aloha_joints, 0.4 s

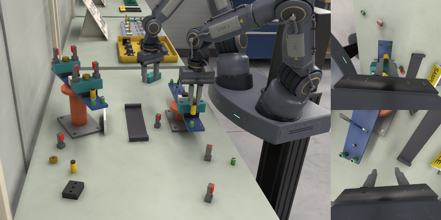R joints -24 26 -40 116 -5 40 62, 393 -279 972, 0 0 -100, 94 33 0, 52. L joints 3 34 40 114 -44 61 -42, 370 62 1014, 0 0 -100, 96 -27 0, 13. Torso joints 577. Base. Camera 938 1017 1536, -39 -80 -45, -91 41 4
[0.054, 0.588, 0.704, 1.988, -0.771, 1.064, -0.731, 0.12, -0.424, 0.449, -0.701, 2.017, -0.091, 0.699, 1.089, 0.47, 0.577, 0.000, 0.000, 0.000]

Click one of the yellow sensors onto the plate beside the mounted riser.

[0.032, 0.621, 0.673, 2.023, -0.812, 1.012, -0.671, 0.00, -0.423, 0.448, -0.701, 2.018, -0.091, 0.698, 1.089, 0.47, 0.577, 0.000, 0.000, 0.000]
